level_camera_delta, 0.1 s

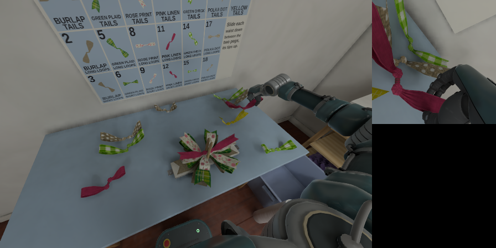R 394 472 584, 32 94 13, -26 -4 96, 24, tips 15 25 124, 24 63 125, 7 65 125, -9 41 57, -21 40 52. Base. Head -17 49. Camera 1407, 0 75 66, 100 0 0

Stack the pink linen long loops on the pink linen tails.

R483457485500491500485t503529490i498484494m499486494r499501499l500500500 B500500500
